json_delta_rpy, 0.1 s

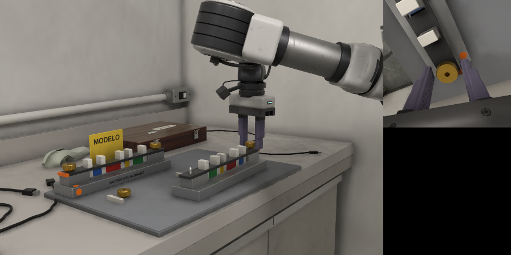R 638 -34 79, 1 0 -100, 100 -5 1, 39. Camera -52 834 317, 71 -68 -18, -69 -72 -2

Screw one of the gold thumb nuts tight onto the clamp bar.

{"arm": {"position": {"x": 0.0, "y": -0.8, "z": -0.3}, "rotation": {"roll": 0.1, "pitch": 0.0, "yaw": 2.5}, "grip": 0.00}}
